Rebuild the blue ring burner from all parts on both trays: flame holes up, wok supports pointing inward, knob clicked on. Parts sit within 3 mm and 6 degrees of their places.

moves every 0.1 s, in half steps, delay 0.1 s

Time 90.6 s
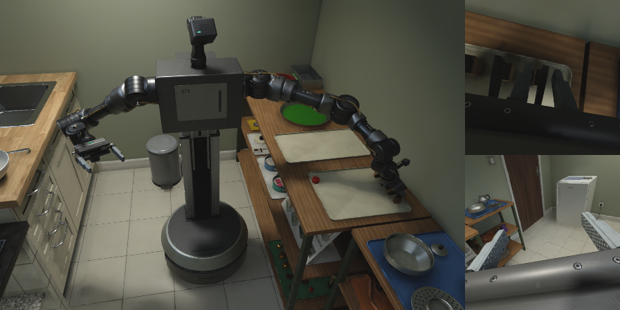C539 R395687464570507429430486430110e323713563 L691753505564576511516500401030e621676548

L500500500
hold
hold
hold
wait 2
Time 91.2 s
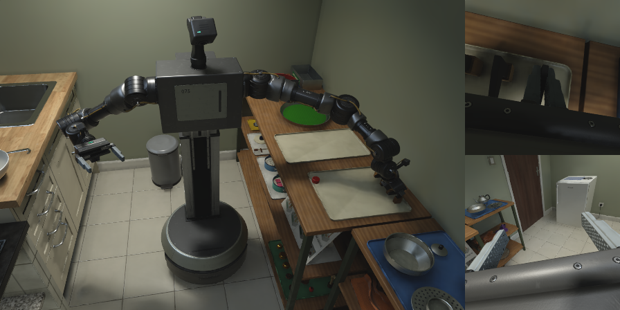C539 R395687464570507429430486430110e323713563 L691753505564576510516500401008e621676548

hold
hold
L499500499
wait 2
L500470500
L497438500
L490406502499504499500
L480398506499512499500
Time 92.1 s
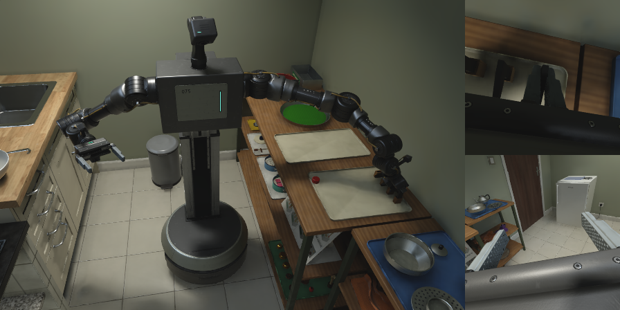C539 R395687464570507429430486430110e323713563 L691746504564576510516500401008e621673549

L466410509500524500500
L454428514500532500500
L447444516500538500500
L445452514500540500500
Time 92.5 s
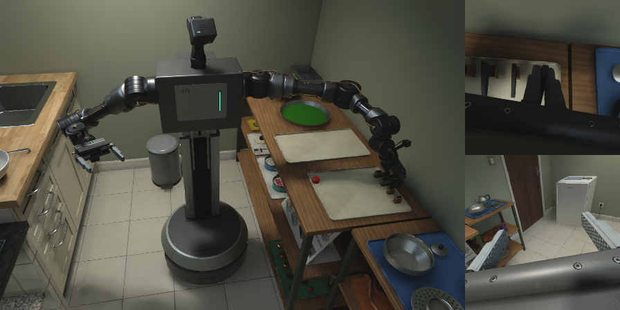C539 R395687464570507429430486430110e323713563 L683730506565576499499499400008e625666563

L444456516501540501500
L444456513501538501500
L452462513500532500500
L465472508500524500500
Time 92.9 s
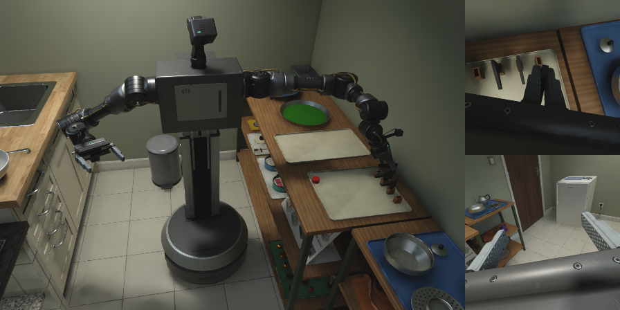C539 R395687464570507429430486430110e323713563 L673721509563576482473500404008e626663580

L479486505500514500500
hold
hold
hold
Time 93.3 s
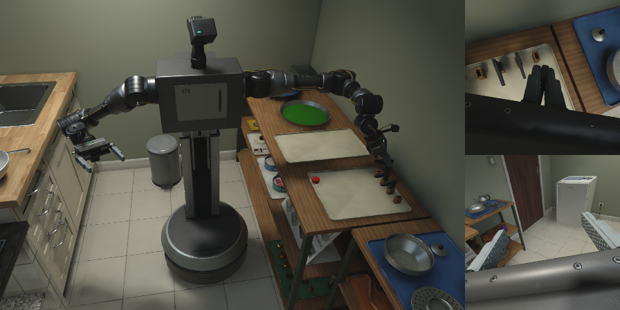C539 R395687464570507429430486430110e323713563 L669718510561576477465500406008e626663586

hold
B496500500
B484500500
B468500500
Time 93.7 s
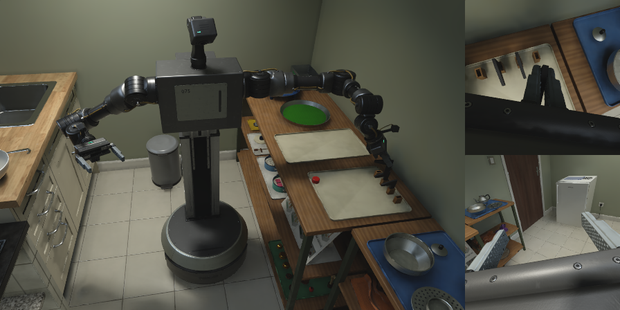C539 R395687464570507429430486430110e323713563 L669718510561576477465500406008e626663586

B454500500
B445500501
B443500501
B448500501
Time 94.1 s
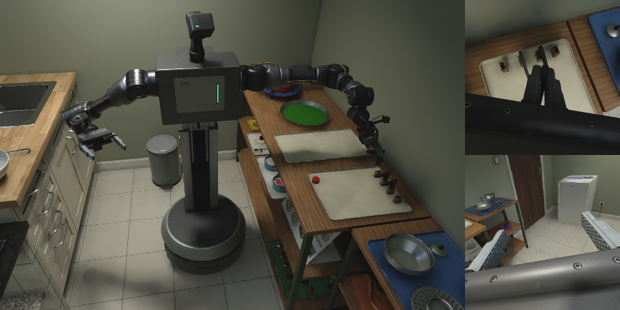C539 R392687484570507429430486430110e320713579 L666718530561576477465500406008e623663603

B459500500
B474500500
B490500502
B499500508
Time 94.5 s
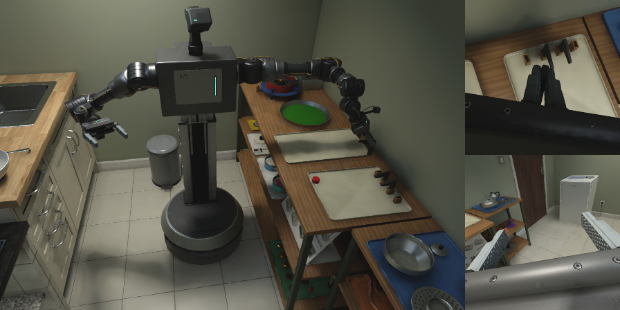C539 R389687499570506429430486430110e317713596 L663718545561575477465499406008e620663620

B502500519
L501500499 B501500532
R502496504 B500500544
R503496506 L502498510 B499500554
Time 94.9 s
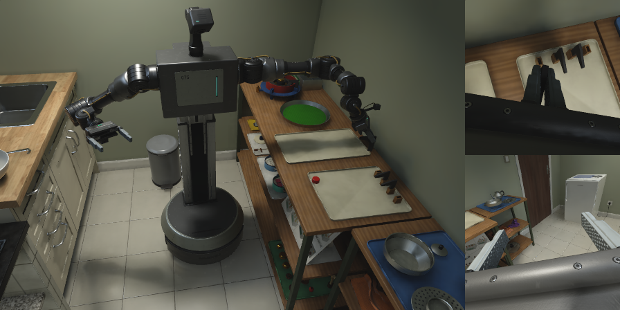C539 R397687493574507433434486426110e318713590 L668718557563576481471500404008e620663628

B500500562
L500500503 B500500570
R501502496 B500500576
B500500580
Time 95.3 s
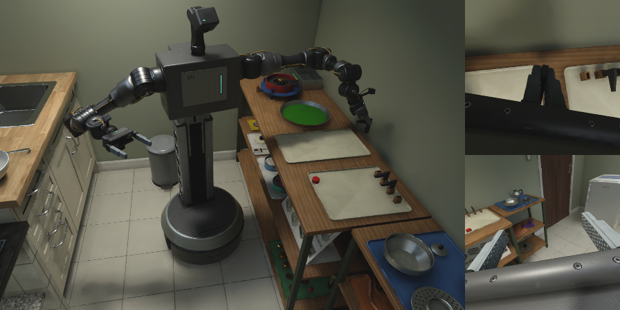C539 R425687483587507450451486414110e328713559 L676718603565576495492500400008e613663665

B500500583
B500500583
B500500582
B500500578
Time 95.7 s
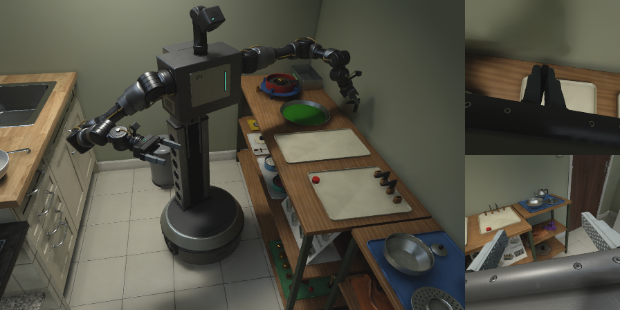C539 R457687479596507472473486405110e346713529 L673718655565576510515500401008e598663700

B500500574
B500500568
B500500561
B500500551
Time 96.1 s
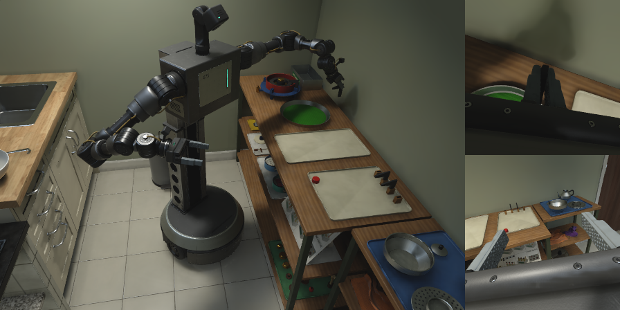C539 R482687481599507489490486401110e361713513 L663718692562576521533500405008e583663720

R497500500 L500498497 B500500540
B500500529
L501498496 B500500517
R496500499 L501498496
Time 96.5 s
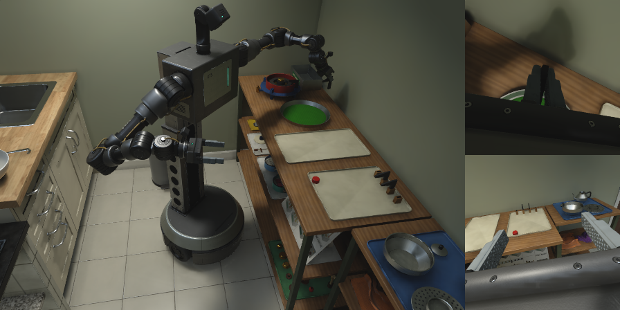C539 R496687485600507500501486401110e374713502 L654718714559576528543500409008e570663735

R497500497
L500498497
hold
hold
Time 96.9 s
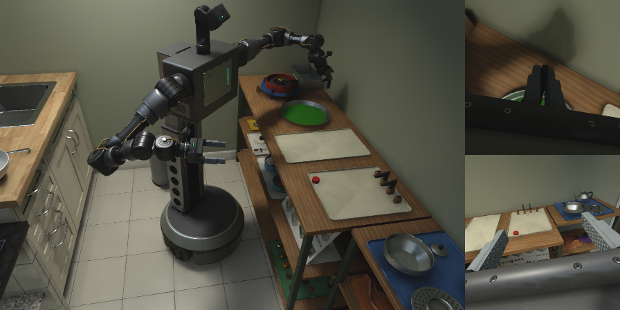C539 R497687485600507500501486401110e375713501 L654718714559576528543500410008e569663736

hold
L492498503500510500500
L483500503500522500500
L473500508500532500500
L469500509500538500500
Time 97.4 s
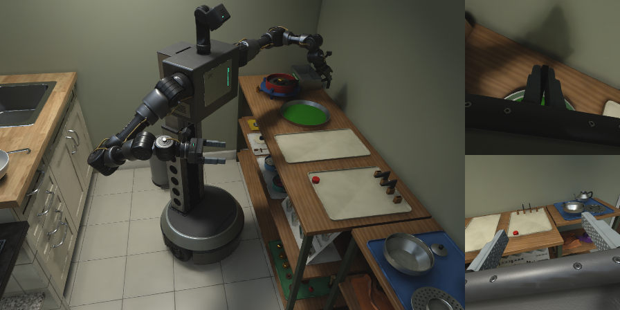C539 R497687485600507500501486401110e375713501 L653718714561576524537500407008e566663738

L468500511500540500500
L468500508500542500500
L468500508500542500500
L466500507500542500500
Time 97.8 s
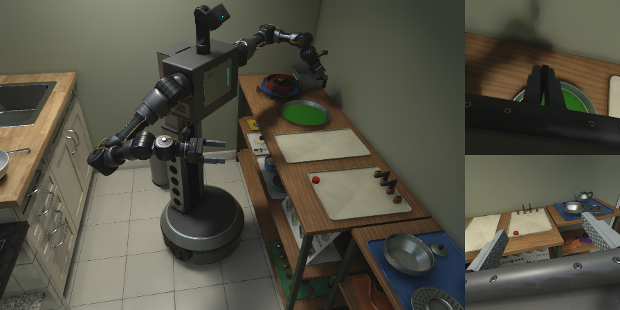C539 R496687485600507500501486401110e375713501 L647719716565576508512500401008e553663747

L466500509500540500500
L466500509500540500500e445506523
L466500509500540500500e452508518
L468500508500540500500e458506515
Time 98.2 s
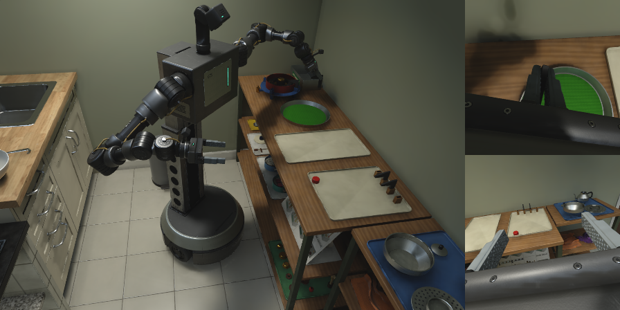C539 R496687485600507500501486401110e375713501 L640719718564576490484501401008e540663752

L465500508500540500500
L465500508500540500500
L463500509500540500500
L463500509500540500500
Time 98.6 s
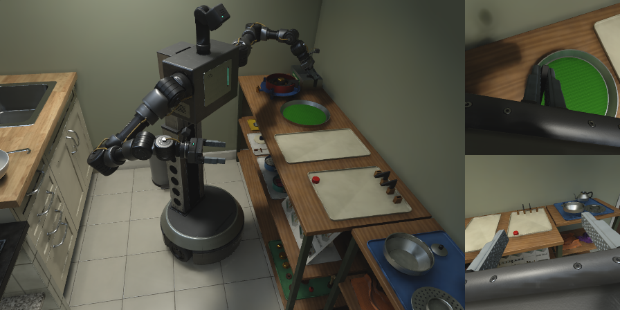C539 R496687485600507500501486401110e375713501 L633719719558576471455501411008e532663754

L462502511500540500500
L463502509500540500500
L463502509501540501500e499488501
L463500509501540501500e504490501
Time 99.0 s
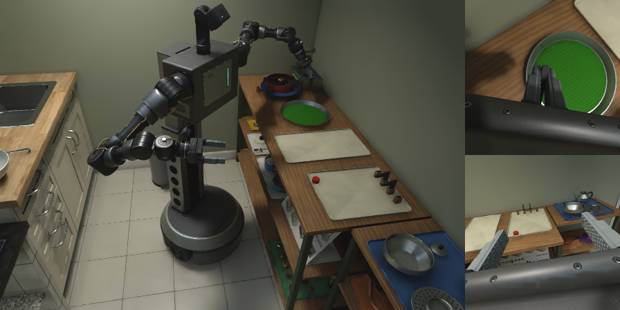C539 R496687485600507500501486401110e375713501 L626719721550576458435501424008e529661755

L462500511500540500500
L462500511500540500500
L464502512500540500500
L462502511501542501500
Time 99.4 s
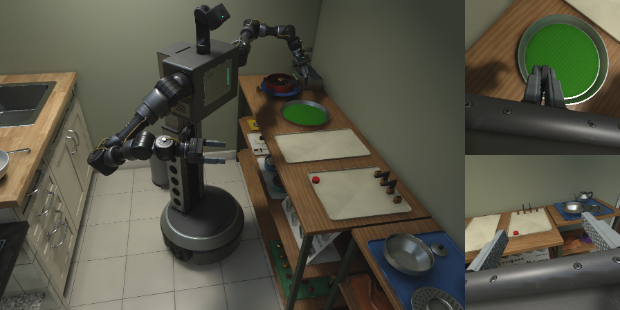C539 R497687485600507500501486401110e375713501 L619720723537576446417501445008e530658755

L462500511501540501500
L461500512501540501500
L461500512500540500500
L462502514500542500500
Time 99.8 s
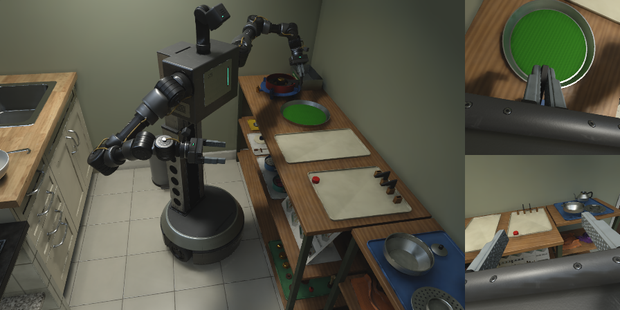C539 R497687485600507500501486401110e375713501 L610720726518576438404501473008e537650752

L462502514500540500500e545458476
L461502515500540500500e546452472
L461502515501540501500e544440468
L461502515501540501500e546434461
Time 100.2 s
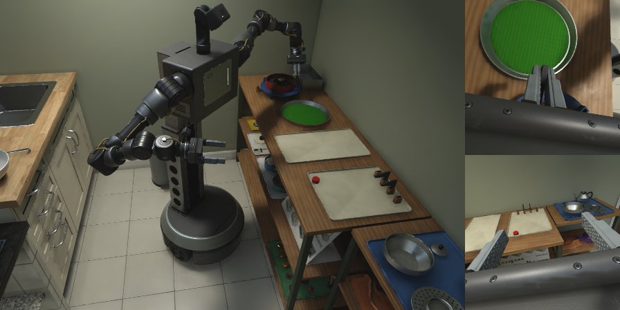C539 R497687485600507500501486401110e375713501 L604720728503576435400501497008e543644749

L461502515501540501500e543434458
L459502517500540500500e543446458
L459502519500540500500e543454458
L459504519501540501500e544464456
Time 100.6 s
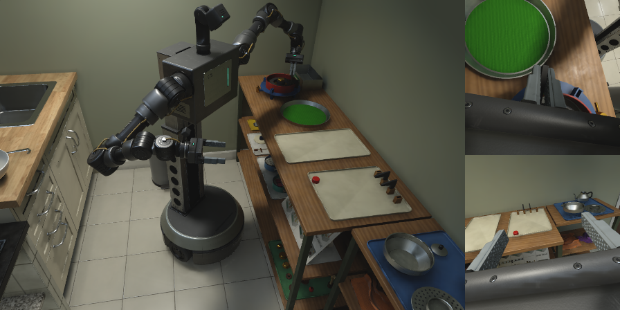C539 R497687485600507500501486401110e375713501 L596721732483577438404501527008e555630739

L459508517501540501500e546474458
L462512517500538500500
L469518515500532500500
L475526512500524500500
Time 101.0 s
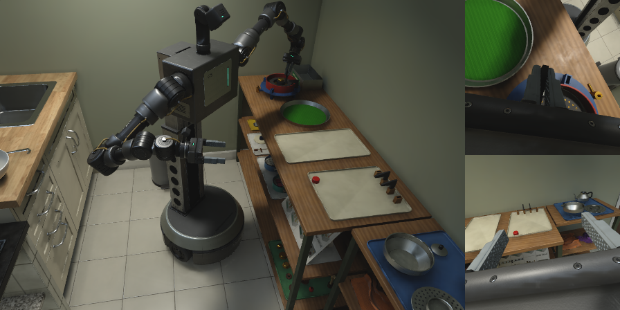C539 R497687485600507500501486401110e375713501 L589722735469577444413500549008e561626732

L486520506500514500500
L494510503
hold
hold
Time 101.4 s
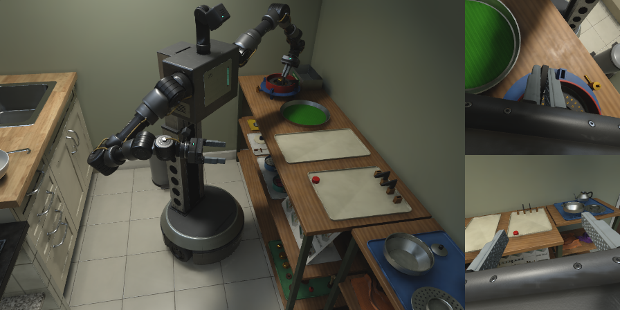C539 R497687485600507500501486401110e375713501 L586726736462577448419500559008e566628730

hold
L477500503
L455502510501500499500
L437504512
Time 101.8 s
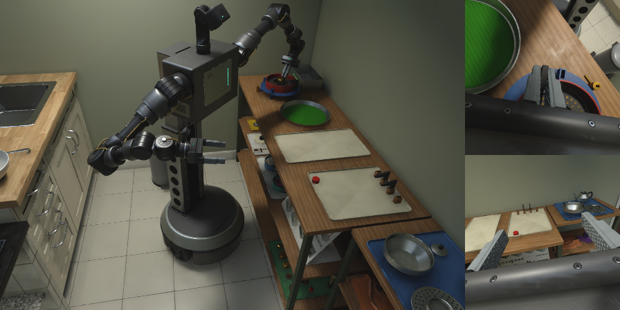C539 R497687485600507500501486401110e375713501 L585726737462577448419500559008e565627730

L434504512
L441510510501498501500
L454520508
L473528505e509518503
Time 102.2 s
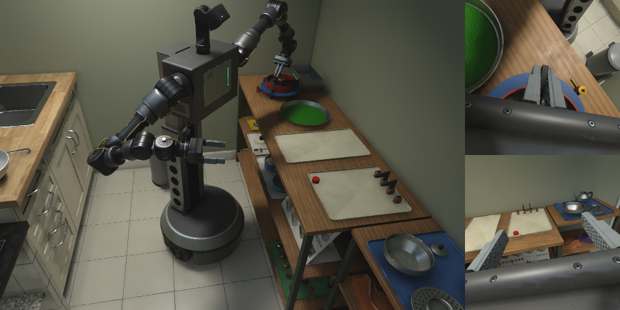C539 R496687485600507500501486401110e375713501 L572728739463577448419500558008e562624730

L489534503e518528501
L499536501e518530501
L501532501e516530504
L500522500
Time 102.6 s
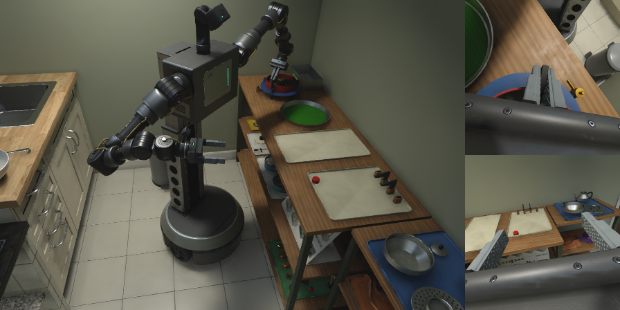C539 R497687485600507500501486401110e375713501 L569734740463577448419500558008e565628731

L500508500
hold
hold
hold
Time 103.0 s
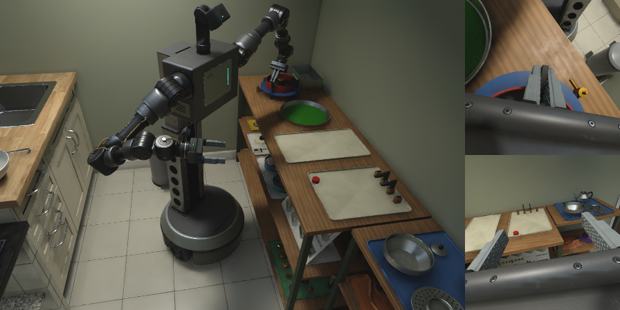C539 R496687485600507500501486401110e375713501 L569737740463577448419500558008e566631731

hold
hold
L499498501
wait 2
L500510500
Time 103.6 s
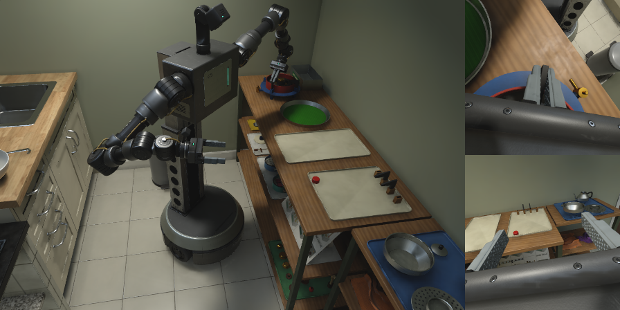C539 R497687485600507500501486401110e375713501 L569737740463577448419500558008e566631731

L500520500
L500526500
L499524501500500500516e510524501
L499516501
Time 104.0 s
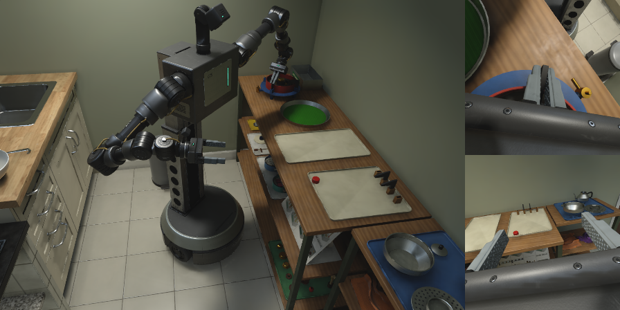C539 R497687485600507500501486401110e375713501 L569741740463577448419500558008e566633732

hold
hold
L500494500
L500466500
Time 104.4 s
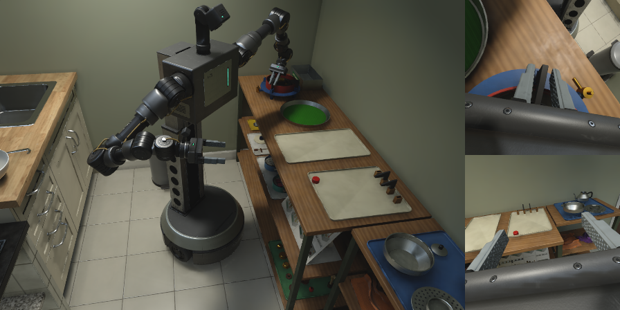C539 R496687485600507500501486401110e375713501 L569742740463577448419500558024e567636732

L503438494e505456477
L515428464e516442457
L526438429e523440447
L540460400
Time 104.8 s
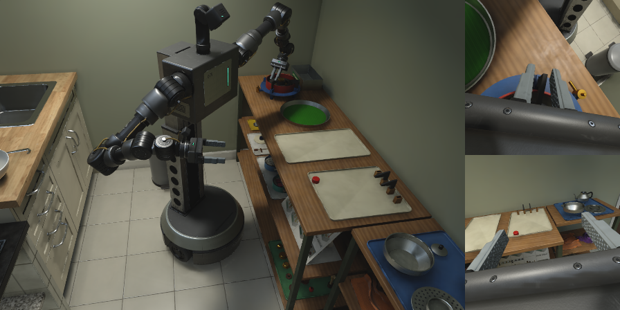C539 R496687485600507500501486401110e375713501 L570731736463577449419500558024e568628728

L545480391
L548492386
L548494388
L545494386
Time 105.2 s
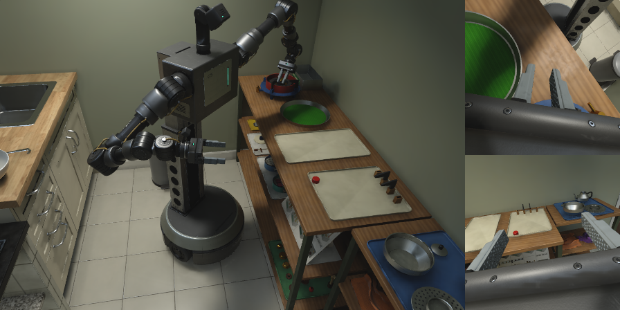C539 R497687485600507500501486401110e375713501 L579727714463577449419499558024e573619717

L542494383
L536494380
L531492380
L522492381
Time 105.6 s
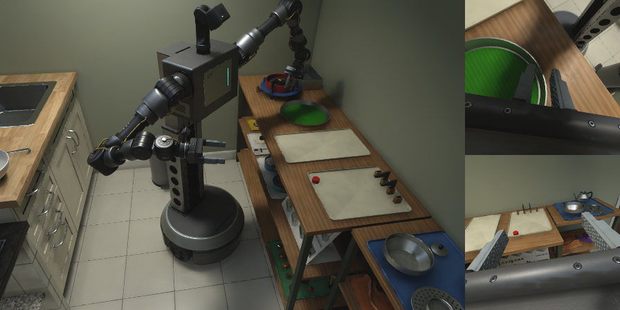C539 R496687485600507500501486401110e375713501 L587726691462577449419499558024e577615708

L517492378
L512494377499500499500
L508494375e508496477
L504494377e503504494
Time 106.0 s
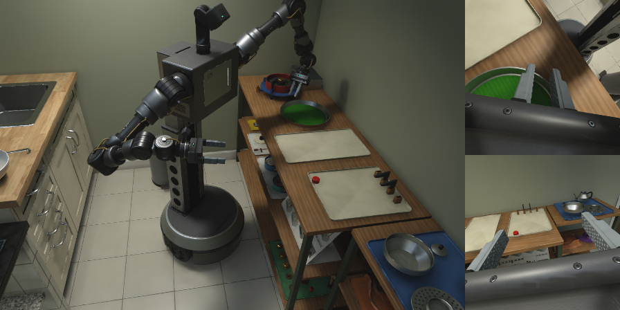C539 R496687485600507500501486401110e375713501 L590725667463577449419500559024e580612699

L498492377e504512504
L494492378e513514495
L491494379e519520488
L488494379e525520474
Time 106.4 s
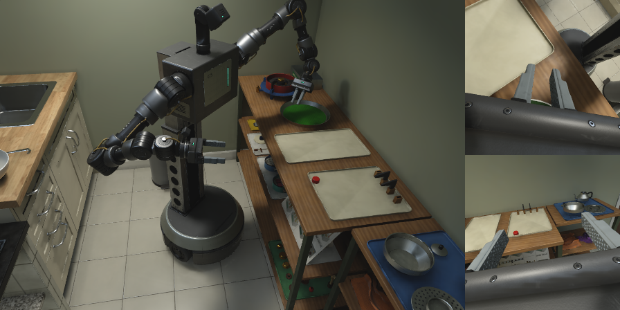C539 R496687485600507500501486401110e375713501 L590724643463577449419500559024e581614698

L487494377e529524467
L484492377e532526461
L483494382497500500500e531528455
L485494400e527528460
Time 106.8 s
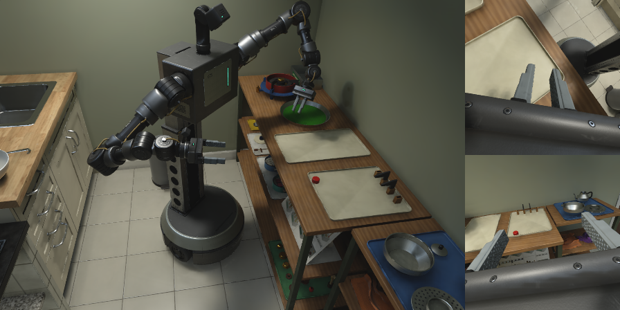C539 R496687485600507500501486401110e375713501 L587723619463577449419500559024e587618692

L488496423e522522465
L493498455
hold
hold
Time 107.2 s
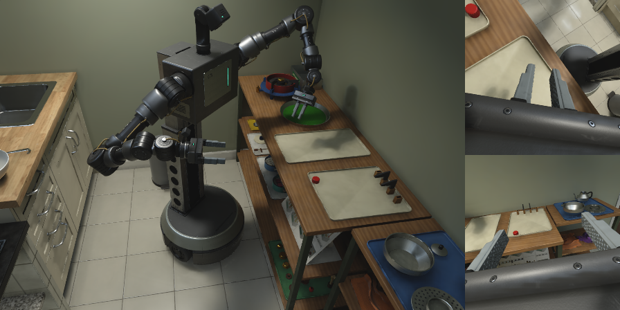C539 R497687485600507500501486401110e375713501 L585722605463577448419500559024e591622684

hold
hold
hold
B500500504
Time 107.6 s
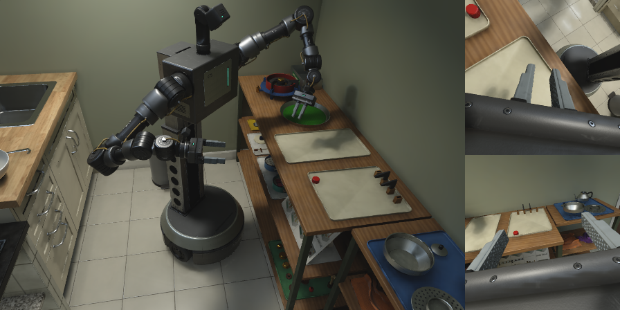C539 R496687485600507500501486401110e375713501 L585722606463577448419501559024e591622684

L500498500 B500500511
B500500520
B500500528
B500500536
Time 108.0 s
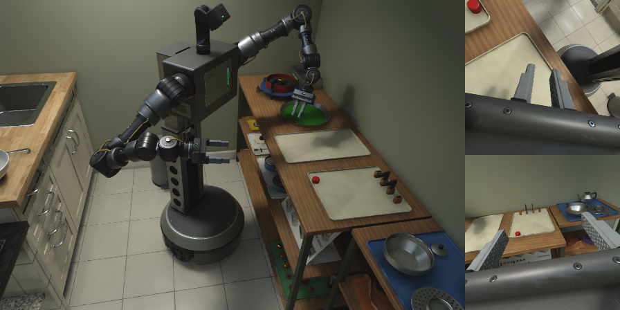C539 R501687486600507504505486401110e378713499 L585722610465577446417501556024e590622688

R501500501 L500500503 B500500543
R501500501 B500500550
B500500556
R501498501 B500500562
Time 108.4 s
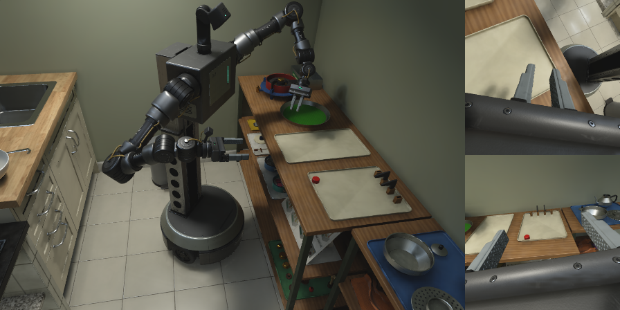C539 R518687493598507517518486403110e393713490 L585722627472577442410501544024e580622703

L500500503500498500500 B500500568
R501500501 B500500574
B500500578
B500500581
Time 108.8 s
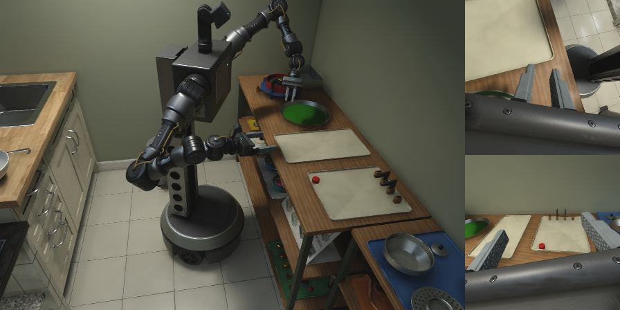C539 R542687507593507536536486408110e419713480 L581722652484577438403500525024e562622725

B500500585
B500500586
B500500588
B500500589
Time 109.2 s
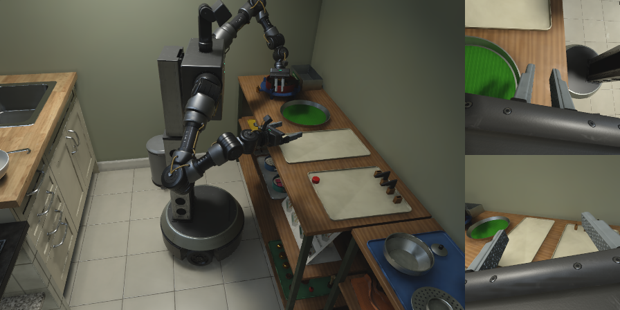C539 R569687534580507560560486421110e461713475 L567722684502577436400500498024e525622751

B500500590
B500500589
B500500585
B500500583
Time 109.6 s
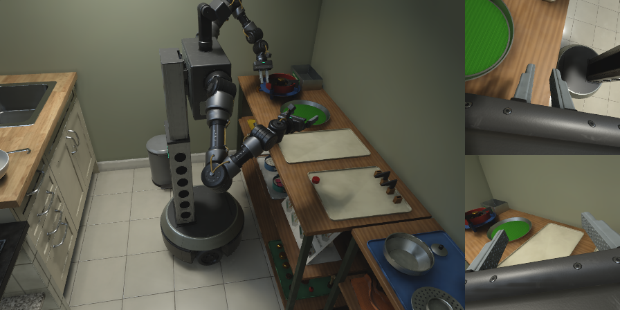C539 R585687561565507576576486437110e489713478 L550722706516577438403500476024e499622761

B500500580
B500500577
B500500572
B500500567
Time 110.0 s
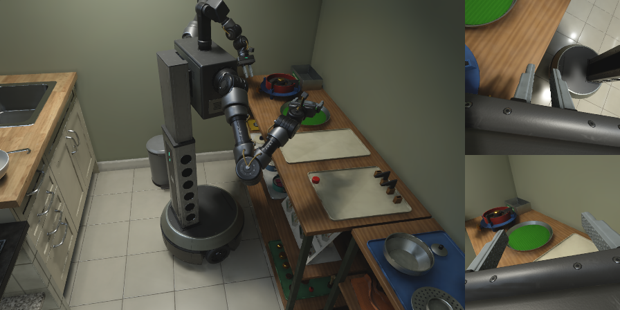C539 R595687594544507590589486458110e527713492 L525722726531577444412501452024e457622767

B500500561
L501500499 B500500554
B500500548
R500500497 B500500540
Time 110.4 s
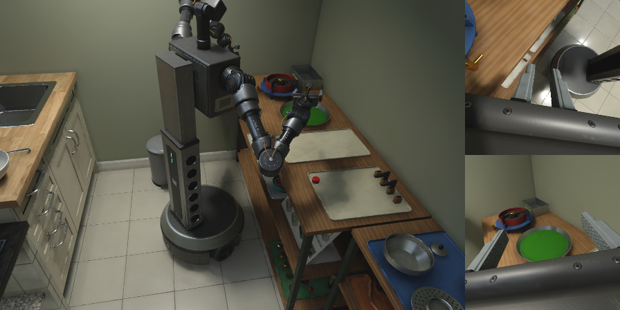C539 R597687616529507596595486472110e546713505 L507722736540577449421501439024e433622765

B500500533
L501500499 B500500525
B500500517
R500500497 L503500497500502500500 B500500509
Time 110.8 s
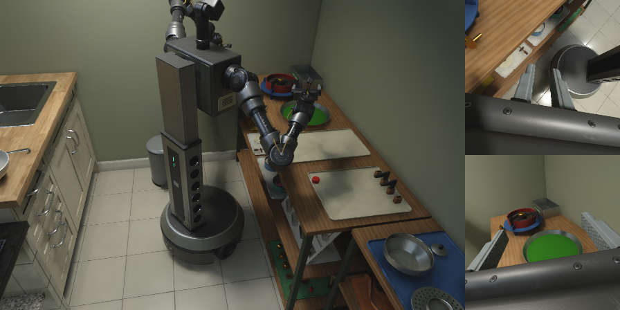C539 R597687626522507597597486479110e553713511 L498722739543577452426501433024e424622763

hold
hold
hold
hold
hold
